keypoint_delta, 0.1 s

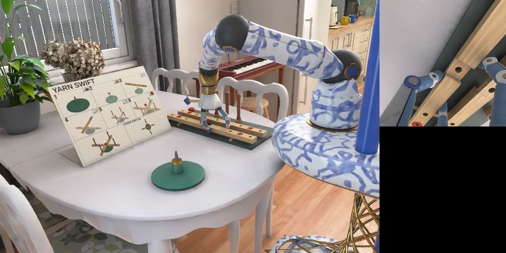R 54 469 1139, -1 100 -1, 68 1 73, 75, tips 0 -7 147, 56 34 146, -55 32 146. Base. Camera 499, -2 37 93, 100 6 0

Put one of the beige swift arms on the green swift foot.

R500490500511500512488499488t500511494i490483501m508487501 B500500500
